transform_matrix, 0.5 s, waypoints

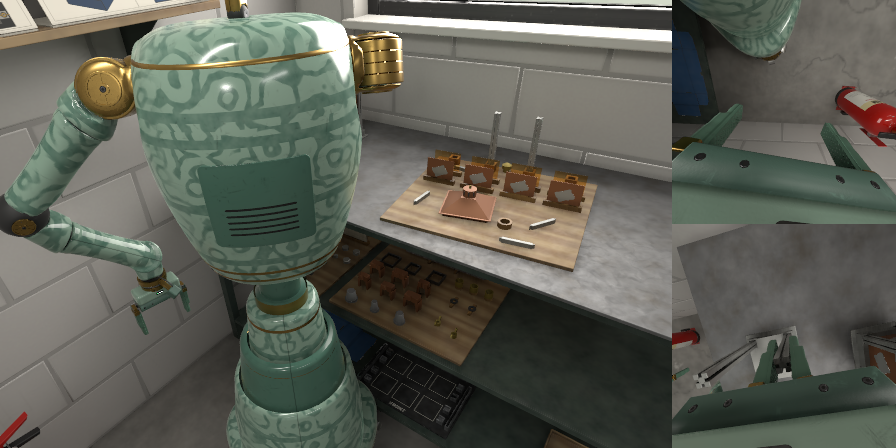R 631 -48 1011, 20 19 -96, 70 -71 0, 16. L 131 324 646, 1 1 -100, -56 83 0, 110. Base. Camera -825 -50 1497, 84 -9 -54, -14 -99 -6
right matrix: 0.684 0.702 0.199 0.631 0.674 -0.713 0.193 -0.048 0.278 0.002 -0.961 1.011; gripper: 0.016
left matrix: -0.830 -0.557 0.005 0.131 -0.557 0.830 0.009 0.324 -0.009 0.005 -1.000 0.646; gripper: 0.110
base: 0.000 0.000 0.000

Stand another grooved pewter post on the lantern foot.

right matrix: 0.684 0.701 0.199 0.630 0.675 -0.713 0.192 -0.047 0.276 0.003 -0.961 1.008; gripper: 0.000
